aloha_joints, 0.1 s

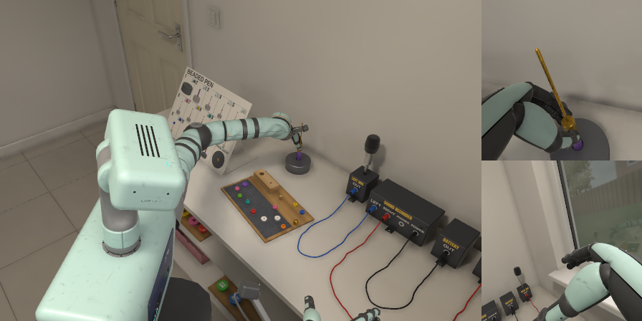R joints -1 130 36 137 -144 32 -29, 433 -111 438, 36 82 -44, 93 -30 21, 81, tips 13 -10 103, 18 89 104, 3 90 105. L joints -1 79 9 70 64 -65 113, 410 775 104, 46 3 -89, 10 -99 2, 18, tips 14 -23 104, 20 -53 105, 6 -53 105. Torso joints 224. Base. Camera 318 -456 981, -8 78 -62, 99 10 0
[-0.011, 1.386, 0.155, 1.213, 1.109, -1.130, 1.975, 0.22, 0.014, -0.023, 0.104, 0.020, -0.053, 0.105, 0.006, -0.053, 0.105, -0.009, 2.268, 0.628, 2.391, -2.513, 0.553, -0.500, 1.00, 0.013, -0.010, 0.103, 0.018, 0.089, 0.104, 0.003, 0.090, 0.105, 0.224, 0.000, 0.000, 0.000]

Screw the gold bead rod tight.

[0.286, 1.313, -0.005, 1.147, 1.018, -1.631, 2.562, 0.20, 0.013, -0.024, 0.104, 0.020, -0.053, 0.105, 0.006, -0.052, 0.105, -0.013, 2.271, 0.631, 2.389, -2.515, 0.552, -0.497, 1.00, 0.013, -0.010, 0.103, 0.018, 0.089, 0.104, 0.003, 0.090, 0.105, 0.223, 0.000, 0.000, 0.000]
